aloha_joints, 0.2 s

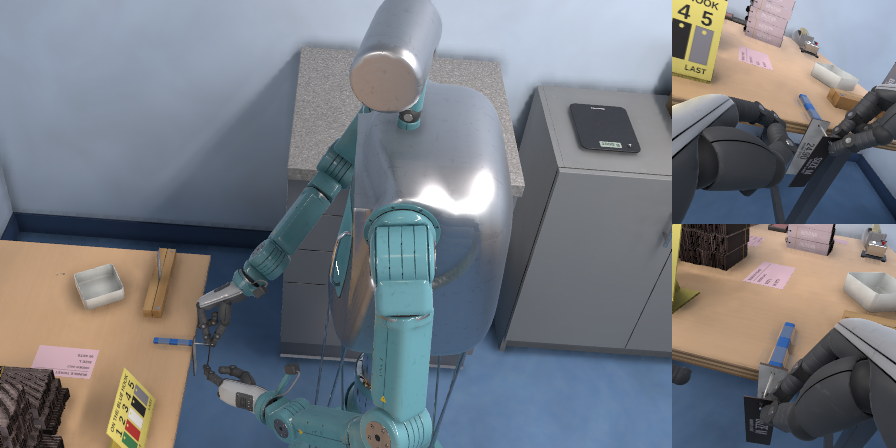R joints 21 21 -68 85 -15 -36 102, 396 0 753, 6 54 -84, 99 -11 0, 0, tips 16 40 124, 18 50 125, 7 45 63. L joints -5 28 -42 80 6 13 82, 327 81 753, 14 -87 -47, -99 -16 0, 0, tips 33 -78 95, 29 -110 121, 5 -40 64. Torso joints 389. Base. Camera 173 1179 2210, -2 -74 -68, -100 -5 7
[-0.090, 0.486, -0.734, 1.393, 0.106, 0.232, 1.423, 0.00, 0.033, -0.078, 0.095, 0.029, -0.110, 0.121, 0.005, -0.040, 0.064, 0.365, 0.372, -1.188, 1.485, -0.261, -0.628, 1.787, 0.00, 0.016, 0.040, 0.124, 0.018, 0.050, 0.125, 0.007, 0.045, 0.063, 0.389, 0.000, 0.000, 0.000]

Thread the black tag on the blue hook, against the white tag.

[-0.090, 0.486, -0.734, 1.393, 0.106, 0.232, 1.423, 0.00, 0.033, -0.078, 0.095, 0.029, -0.109, 0.122, 0.005, -0.039, 0.065, 0.383, 0.365, -1.188, 1.466, -0.241, -0.620, 1.777, 0.00, 0.018, 0.050, 0.121, 0.019, 0.041, 0.122, 0.007, 0.045, 0.062, 0.389, 0.000, 0.000, 0.000]
